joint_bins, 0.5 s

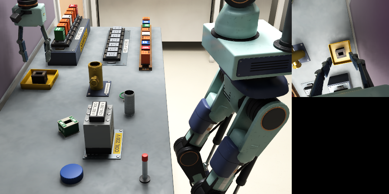R joints 26 67 17 47 -17 68 -92, 670 -230 902, 0 0 -100, 98 -19 0, 68. Torso joints 399. Base. Camera 527 1031 1451, -17 -84 -51, -98 20 0

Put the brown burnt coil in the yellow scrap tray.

137 84 131 187 131 115 134 126 128 128 128 128
